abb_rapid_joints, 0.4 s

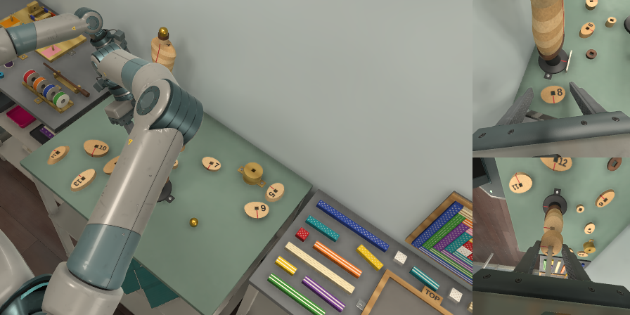R joints 120 -9 -122 83 -60 92 -15, 561 8 209, 0 -52 -86, 100 1 0, 53. L joints 75 42 -75 60 -77 69 -55, 787 319 56, 20 -47 -86, -92 -40 0, 90. Torso joints 660. Base. Camera 51 -503 1199, 52 27 -81, 60 -79 13
T_ROB_R: MoveAbsJ [120.3,-8.7,-122.4,83.5,-60.1,92.0,-15.2], vmax, fine, tool0;
T_ROB_R: g_MoveTo 53.0;
T_ROB_L: MoveAbsJ [75.2,42.4,-75.4,60.4,-76.9,69.2,-54.8], vmax, fine, tool0;
T_ROB_L: g_MoveTo 89.8;
Set_torso [660.4];
Set_base [0.0,0.0,0.0];

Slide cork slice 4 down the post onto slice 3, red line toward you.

T_ROB_R: MoveAbsJ [114.5,-8.9,-122.8,84.2,-64.7,90.1,-11.8], vmax, fine, tool0;
T_ROB_R: g_MoveTo 69.0;
T_ROB_L: MoveAbsJ [75.3,42.5,-75.4,60.4,-76.9,69.2,-54.7], vmax, fine, tool0;
Set_base [-0.1,-0.1,0.0];
